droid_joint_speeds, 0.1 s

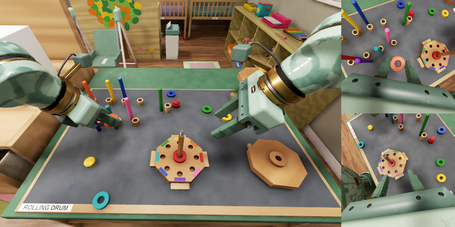R joints 123 56 -96 134 -97 71 -14, 415 -112 178, 16 48 -86, 95 -31 1, 52. L joints 107 60 -85 135 -126 84 14, 463 164 142, 39 -31 -87, -63 -78 -1, 39. Torso joints 226. Base. Head 0 46. Camera 196 0 440, 69 0 -72, 0 -100 0

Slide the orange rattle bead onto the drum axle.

[-0.05, 0.56, -0.10, -0.12, -0.26, 0.11, -0.01, 0.53, 0.17, -0.73, 0.12, 0.03, -0.10, 0.33, 0.47, 1.00, 0.000, 0.000, 0.000, 0.00, 0.00, 0.00]
